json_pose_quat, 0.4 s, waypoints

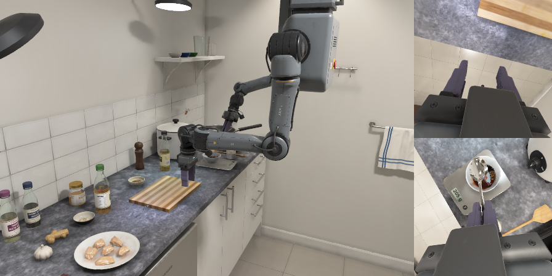R 527 -441 199, 17 47 -87, 94 -35 0, 9. L 410 249 155, 0 0 -100, 8 -100 0, 55. Base. Camera -201 1360 708, 41 -87 -28, -90 -43 1
{"right": {"position": [0.527, -0.441, 0.199], "rotation": [0.148, -0.793, -0.552, -0.212], "gripper": 0.009}, "left": {"position": [0.410, 0.249, 0.155], "rotation": [0.001, -0.999, -0.041, -0.002], "gripper": 0.055}, "base": [0.000, 0.000, 0.000]}

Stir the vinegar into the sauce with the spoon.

{"right": {"position": [0.527, -0.440, 0.199], "gripper": 0.000}, "left": {"position": [0.410, 0.251, 0.155]}, "base": [-0.003, -0.011, 0.000]}
